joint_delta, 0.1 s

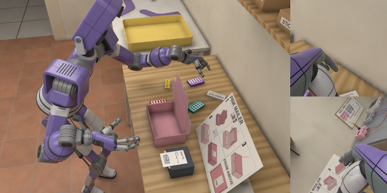R joints 15 35 58 135 -95 66 -106, 401 -349 1156, 59 80 -10, 80 -59 -7, 96, tips 15 -12 123, 21 106 124, 4 106 125, -13 107 122. L joints 55 32 -7 102 7 -76 98, 646 346 966, 69 -30 -66, -33 -94 8, 49, tips 15 -3 125, 15 -90 126, 6 -44 75, -10 -40 66. Torso joints 416. Base. Camera 667 -1017 1985, -20 71 -68, 96 26 -1

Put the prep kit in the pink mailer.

R500499499500500500499500 L498507479422496550477499t500500500i500500500m500500500r500500500 B500500500
